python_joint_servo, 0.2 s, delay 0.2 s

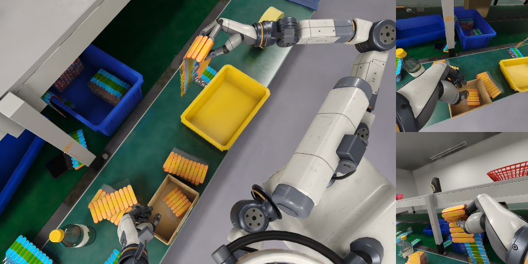R joints 129 51 -105 112 -75 6 -120, 439 34 1210, 5 91 -40, 81 20 56, 0, tips 15 40 124, 22 51 126, 4 54 125, -12 43 120, -27 49 109. L joints 99 130 -65 115 124 -87 28, 222 379 1025, 6 -62 -78, -92 -33 19, 13, tips 15 -32 125, 21 -61 125, 4 -61 125, -13 -61 121, -27 -63 109. Torso joints 468. Camera 101 311 1796, 28 -21 -94, -61 -79 -1
right.servo_j([2.255, 0.886, -1.825, 1.951, -1.311, 0.099, -2.091])
right.gripper.move(0.000)
right.move_thumb(0.015, 0.040, 0.124)
right.move_index(0.022, 0.051, 0.126)
right.move_middle(0.004, 0.054, 0.125)
right.move_ring(-0.012, 0.043, 0.120)
right.move_little(-0.027, 0.049, 0.109)
left.servo_j([1.736, 2.273, -1.136, 2.008, 2.167, -1.523, 0.496])
left.gripper.move(0.013)
left.move_thumb(0.015, -0.032, 0.125)
left.move_index(0.021, -0.061, 0.125)
left.move_middle(0.004, -0.061, 0.125)
left.move_ring(-0.013, -0.061, 0.121)
left.move_little(-0.027, -0.063, 0.109)
torso.move(0.468)

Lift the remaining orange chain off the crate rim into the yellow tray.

right.servo_j([2.020, 1.167, -1.623, 2.113, -1.124, 0.266, -2.388])
right.move_thumb(0.020, 0.067, 0.112)
right.move_index(0.019, 0.030, 0.116)
right.move_middle(0.005, 0.045, 0.120)
right.move_little(-0.028, 0.049, 0.109)
left.servo_j([1.735, 2.272, -1.133, 2.007, 2.167, -1.525, 0.498])
left.move_thumb(0.015, -0.033, 0.125)
left.move_index(0.022, -0.061, 0.125)
left.move_middle(0.003, -0.060, 0.125)
left.move_ring(-0.012, -0.061, 0.121)
